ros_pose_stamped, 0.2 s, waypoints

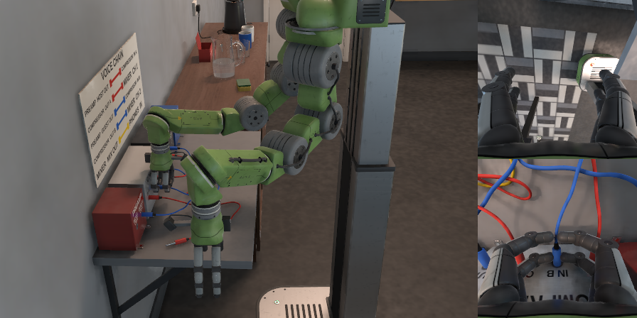R 531 -70 56, 2 0 -100, 7 100 0, 4, tips 19 -12 130, 18 8 129, -18 12 129, -18 -14 130. L 331 503 210, 0 0 -100, 0 -100 0, 126, tips 18 74 147, 18 -74 147, -18 -74 147, -18 74 147. Base. Camera 237 1368 962, 2 -87 -48, -100 -1 -3
right_pose: {position: {x: 0.5305, y: -0.0703, z: 0.0557}, orientation: {x: 0.034, y: 0.999, z: 0.000, w: 0.011}}
right_gripper: {position: 0.0036}
right_thumb: {thumb_x: 0.0187, thumb_y: -0.0117, thumb_z: 0.1296}
right_index: {index_x: 0.0184, index_y: 0.0078, index_z: 0.1290}
right_middle: {middle_x: -0.0184, middle_y: 0.0117, middle_z: 0.1292}
right_ring: {ring_x: -0.0184, ring_y: -0.0139, ring_z: 0.1302}
left_pose: {position: {x: 0.3314, y: 0.5028, z: 0.2102}, orientation: {x: -1.000, y: 0.000, z: 0.000, w: 0.001}}
left_gripper: {position: 0.1261}
left_thumb: {thumb_x: 0.0184, thumb_y: 0.0740, thumb_z: 0.1466}
left_index: {index_x: 0.0184, index_y: -0.0741, index_z: 0.1465}
left_middle: {middle_x: -0.0184, middle_y: -0.0741, middle_z: 0.1465}
left_ring: {ring_x: -0.0184, ring_y: 0.0741, ring_z: 0.1465}
base: {forward: 0.0000, left: 0.0000, turn_left: 0.000}

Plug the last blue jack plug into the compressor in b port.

right_pose: {position: {x: 0.5306, y: -0.0701, z: 0.0558}, orientation: {x: 0.033, y: 0.999, z: -0.001, w: 0.012}}
right_gripper: {position: 0.0266}
right_thumb: {thumb_x: 0.0187, thumb_y: -0.0211, thumb_z: 0.1312}
right_index: {index_x: 0.0184, index_y: 0.0216, index_z: 0.1301}
right_middle: {middle_x: -0.0184, middle_y: 0.0227, middle_z: 0.1302}
right_ring: {ring_x: -0.0184, ring_y: -0.0220, ring_z: 0.1302}
left_pose: {position: {x: 0.3317, y: 0.5030, z: 0.2100}, orientation: {x: -1.000, y: 0.000, z: 0.000, w: 0.001}}
base: {forward: 0.0002, left: 0.0000, turn_left: 0.000}
